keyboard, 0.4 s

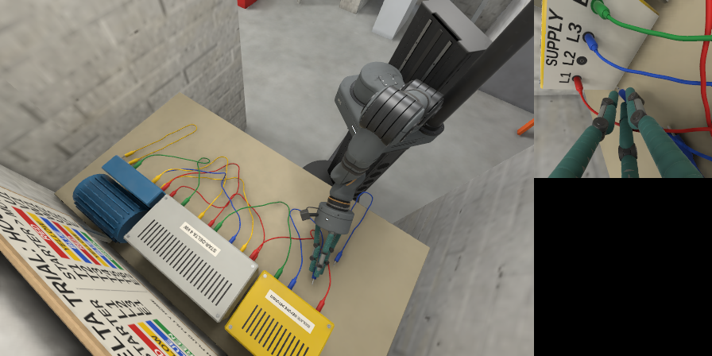R 169 758 74, -24 57 -78, -74 41 53, 16. Base. Camera 831, 2 90 45, 100 -3 0

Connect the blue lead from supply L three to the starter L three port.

> a17 r89 w24 k2 e3 j1 x16
